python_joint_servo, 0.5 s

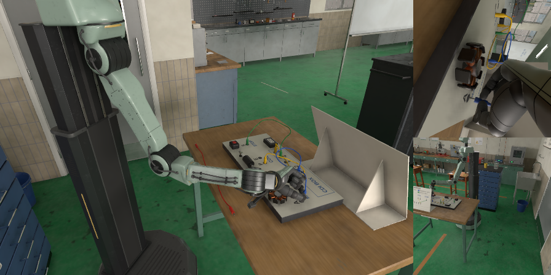R joints 3 20 80 57 -67 -136, 747 137 59, 82 21 -53, -24 97 0, 0, tips 21 43 129, 24 66 132, 8 54 76, -14 51 68. Torso joints 680. Base. Camera 758 -650 700, -40 78 -48, 90 43 -5
arm.servo_j([0.051, 0.353, 1.388, 1.000, -1.167, -2.369])
arm.gripper.move(0.000)
arm.move_thumb(0.021, 0.043, 0.129)
arm.move_index(0.024, 0.066, 0.132)
arm.move_middle(0.008, 0.054, 0.076)
arm.move_ring(-0.014, 0.051, 0.068)
torso.move(0.680)
base.move(0.000, 0.000, 0.000)

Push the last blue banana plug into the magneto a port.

arm.servo_j([0.064, 0.343, 1.396, 1.004, -1.177, -2.376])
arm.move_thumb(0.025, 0.063, 0.118)
arm.move_index(0.029, 0.046, 0.119)
